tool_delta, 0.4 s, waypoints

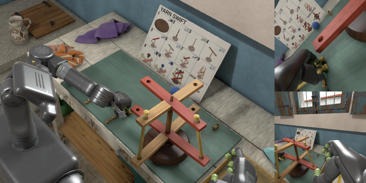R 229 795 475, -38 71 60, 59 -31 75, 33, tips 15 13 110, 15 80 110, 7 43 74, -10 40 66, -21 39 60. L -62 1088 908, -9 99 10, -74 0 -67, 10, tips 15 -29 125, 15 -64 126, 7 -43 74, -10 -40 66, -22 -39 60. Base. Camera 1119, 0 72 69, 100 0 0

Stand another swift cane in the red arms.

R500500500500500500501t499499500i501500500m500501499r500500499l500500500 L500500500500500500490t500491500i500508500r500500500l500501499 B500500500
